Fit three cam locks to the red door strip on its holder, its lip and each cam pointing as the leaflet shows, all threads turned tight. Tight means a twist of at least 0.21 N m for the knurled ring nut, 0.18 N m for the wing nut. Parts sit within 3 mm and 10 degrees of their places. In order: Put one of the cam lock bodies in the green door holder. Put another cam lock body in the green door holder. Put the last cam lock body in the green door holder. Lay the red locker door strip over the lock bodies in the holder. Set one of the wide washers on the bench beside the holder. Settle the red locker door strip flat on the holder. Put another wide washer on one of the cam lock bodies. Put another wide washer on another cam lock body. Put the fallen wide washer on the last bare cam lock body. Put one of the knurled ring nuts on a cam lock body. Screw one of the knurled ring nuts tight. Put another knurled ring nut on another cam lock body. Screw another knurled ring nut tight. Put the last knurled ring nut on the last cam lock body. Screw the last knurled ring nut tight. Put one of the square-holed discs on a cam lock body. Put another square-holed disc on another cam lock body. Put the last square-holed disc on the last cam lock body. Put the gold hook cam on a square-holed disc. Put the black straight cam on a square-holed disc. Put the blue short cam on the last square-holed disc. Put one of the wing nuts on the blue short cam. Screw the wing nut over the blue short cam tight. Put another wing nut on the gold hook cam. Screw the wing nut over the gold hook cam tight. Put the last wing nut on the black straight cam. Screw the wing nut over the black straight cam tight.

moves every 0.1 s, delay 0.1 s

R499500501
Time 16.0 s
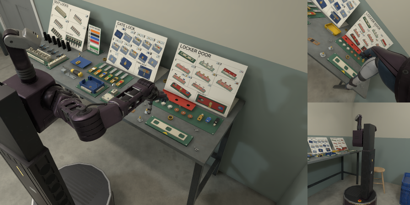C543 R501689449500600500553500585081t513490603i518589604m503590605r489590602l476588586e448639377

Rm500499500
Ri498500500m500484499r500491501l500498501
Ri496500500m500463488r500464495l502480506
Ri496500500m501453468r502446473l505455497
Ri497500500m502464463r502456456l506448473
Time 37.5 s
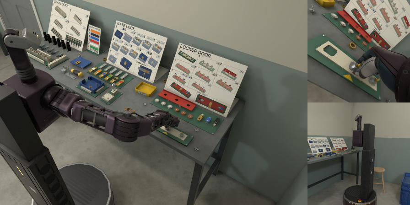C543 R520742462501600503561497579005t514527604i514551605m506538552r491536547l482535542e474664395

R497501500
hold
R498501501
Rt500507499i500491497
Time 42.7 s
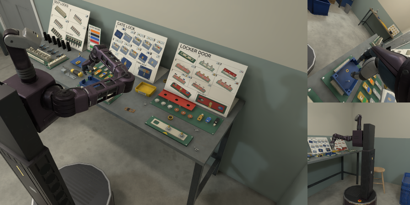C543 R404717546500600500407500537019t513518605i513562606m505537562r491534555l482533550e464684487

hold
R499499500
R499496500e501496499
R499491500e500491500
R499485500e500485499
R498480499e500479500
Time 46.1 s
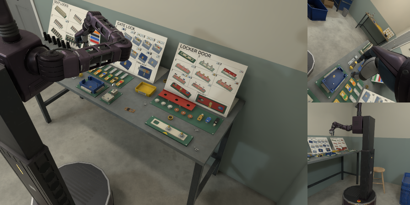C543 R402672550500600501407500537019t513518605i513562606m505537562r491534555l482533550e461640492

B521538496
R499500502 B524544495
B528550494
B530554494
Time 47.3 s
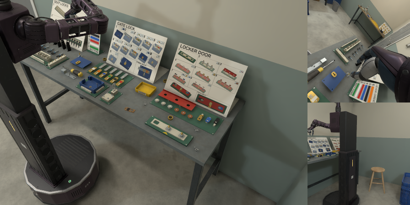C543 R371672619500600500409500542019t513518605i513562606m505537562r491534555l482533550e427640556

B524544495
B521538495
B517530496
B512522498
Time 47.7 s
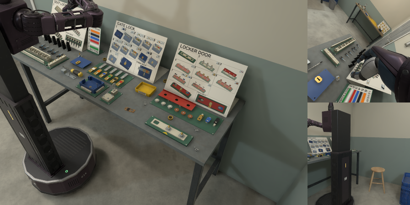C543 R364672636500600500410500544019t513518605i513562606m505537562r491534555l482533550e419640571

B507514499
hold
hold
hold
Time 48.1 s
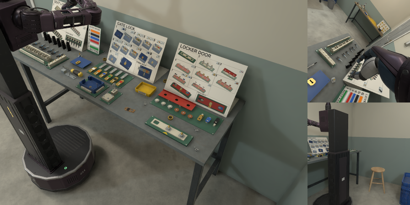C543 R362672639500600500410500544019t513518605i513562606m505537562r491534555l482533550e418639575

hold
hold
hold
hold
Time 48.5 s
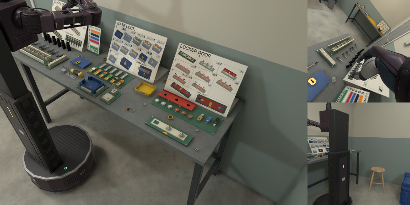C543 R363672639500600500410500544019t513518605i513562606m505537562r491534555l482533550e418640575

hold
hold
hold
hold
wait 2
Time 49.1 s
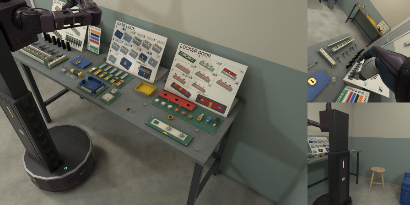C543 R363672638500600500410500544019t513518605i513562606m505537562r491534555l482533550e418640575

R498500499
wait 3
R498504500
R498511501
R499523502
R500534504500499500500
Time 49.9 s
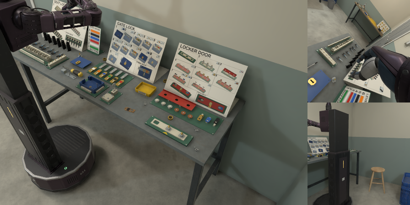C543 R362675639500600500410500544019t513518605i513562606m505537562r491534555l482533550e417642574

R500546505500498500500
R500555506500498500500
R501560507500498499500
R501561507500498499500e485527501
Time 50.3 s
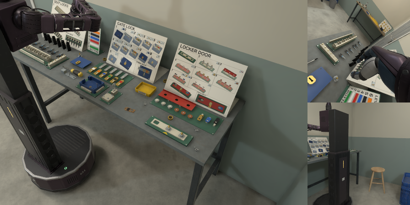C543 R363694641500600500409500542019t513518605i513562606m505537562r491534555l482533550e413653574

R500560506500498500500e483526502
R500560505501498500500
R500556504501498500500
R500549502501498499500
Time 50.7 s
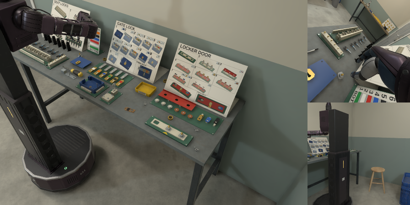C543 R364719643499600500408500539019t513518605i513562606m505537562r491534555l482533550e405664575

R499540501
R499531500500499499500
R499521500
R499512500
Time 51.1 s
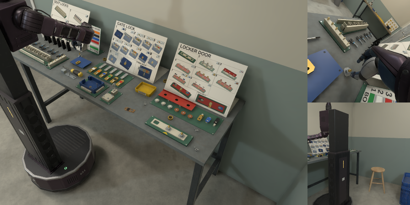C543 R364734644500600500407500537019t513518605i513562606m505537562r491534555l482533550e398670577

R499506500
hold
hold
hold
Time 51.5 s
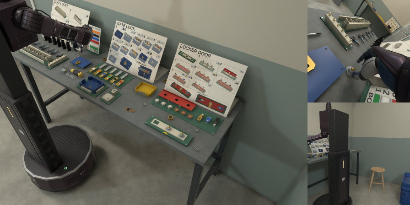C543 R364736644500600500407500537019t513518605i513562606m505537562r491534555l482533550e397671577

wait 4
R499502500t500504499i500496499
R500505501t500508498i500492498m500500498r500500498l500500498
R500510501t500502500i500497500m500500501r500499500l501500500
R500514501t500505499i500495499m500500499r500500499l500500499
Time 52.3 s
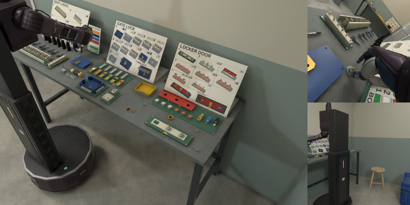C543 R364738644500600500407500537012t513522604i513557604m505537561r491534555l482533549e396672577

R499515500t500497501i500503501m500500501r500500501l500500501
R498512500i499503501
R499509500t500496501
R499505500
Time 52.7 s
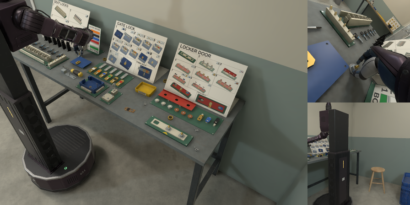C543 R364744644500600500407500537015t513520604i513559606m505537562r491534555l482533550e392673578

hold
hold
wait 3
R500500500
hold
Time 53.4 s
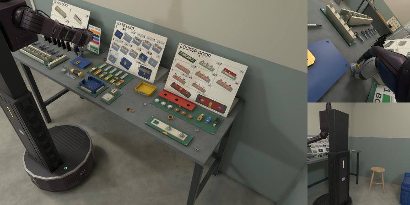C543 R364744644500600500407500537016t513520605i512560606m505537562r491534555l482533550e392674578

hold
hold
Rt500506500i500493500
hold
Rt500506500i501493500
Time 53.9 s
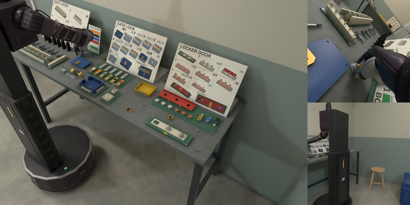C543 R364744644500600500407500537010t513523605i512555606m505537562r491534555l482533550e392674578

Rt500505500i501492500
Rt500501500i501497499
Rt500505498i501493497
Rt501510497i502489496m500500497r500500497l501500498
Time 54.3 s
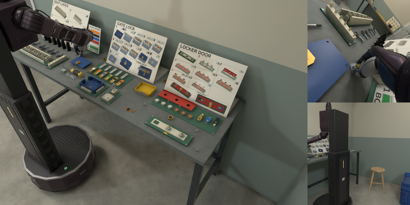C543 R364744644500600500407500537007t513524605i513552606m505537562r491534555l482533550e392674578

Ri501490497
hold
Ri501491497m500500497r500500498l501500498
Rr500500498
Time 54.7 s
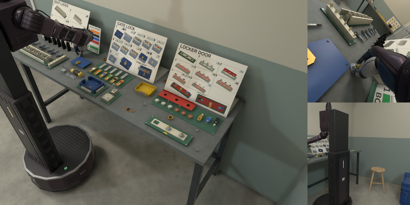C543 R364744644500600500407500537006t513525605i513551605m505537558r491534552l483533547e392674578

hold
Rm500500497r500500498l500500498
R499499500
R499494500
R499486500m500500498r500501498l500501498
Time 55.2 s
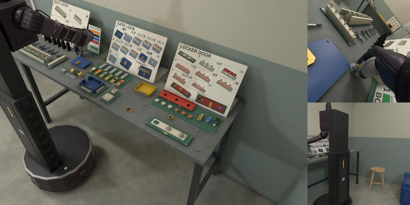C543 R364743644500600500407500537006t513525605i513551605m505537555r492534550l482533545e392673578

R500473500500502500500e521489495
R499461499500504501500e529484492
R501448496500508501500e537478488
R504443490500513500500m500501499r500501499l500501499
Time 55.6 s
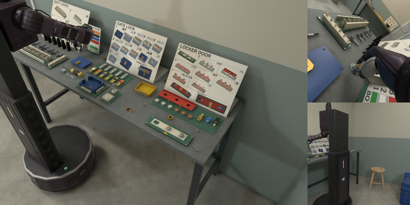C543 R365730644500600500409500542006t513525605i513551605m505537554r492535548l482534543e403668575

R515456474500517500500
R526475457500519500500
R534490446500520501500
R535496443500521501500
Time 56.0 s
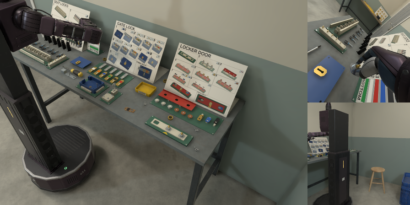C543 R374717630501600501423500563007t513525605i513551605m505538553r492535548l482535543e420662557

R535500442499522501500
R534500443499523500500
R533500444499523500500
R534500443500522500500
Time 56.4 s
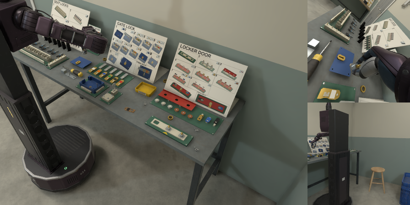C543 R388717607500600501446500584007t513525605i513551605m505538553r492535548l482535543e428659529

R535501443500521500500
R534500444500520500500
R532500448499517500500
R529500453499514500500t502510497i501492498r500501499
